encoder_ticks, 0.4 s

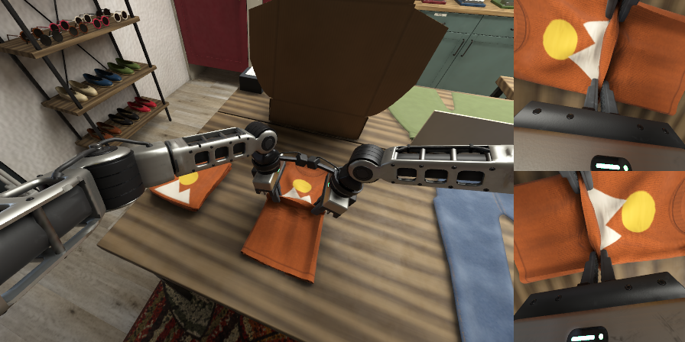R joints 76 48 -108 102 77 -50 -11, 423 -166 837, 9 24 -96, 93 -36 0, 7. L joints 65 4 -86 61 79 -71 -56, 465 -58 836, -9 -24 -97, -93 36 0, 7. Torso joints 469. Base. Head 0 49. Camera 118 0 1339, 66 0 -75, 0 -100 0
2913,2592,822,3211,2920,1478,1922,7,2783,2094,1070,2745,2947,1242,1410,7,469,0,0,2048,2047,2601

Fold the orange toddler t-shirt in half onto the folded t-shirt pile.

2955,2618,846,3256,2953,1426,1924,6,2822,2114,1085,2802,2965,1200,1445,6,469,0,0,2048,2049,2601
